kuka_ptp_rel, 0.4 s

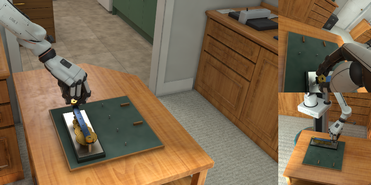R joints -70 35 98 -65 65 99, 384 513 107, 0 -1 -100, 96 -27 1, 15, tips 14 48 177, 39 79 179, 16 89 178, -14 59 88, -30 58 80. Torso joints 520. Base. Camera 506 -515 792, 11 84 -53, 99 -9 7

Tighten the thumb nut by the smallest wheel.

GRIP(2.8)
SET_thumb({thumb_x 6.4, thumb_y 0.0, thumb_z -0.8})
SET_index({index_x -6.6, index_y 5.5, index_z -1.0})
SET_middle({middle_x -6.7, middle_y -3.8, middle_z -0.7})
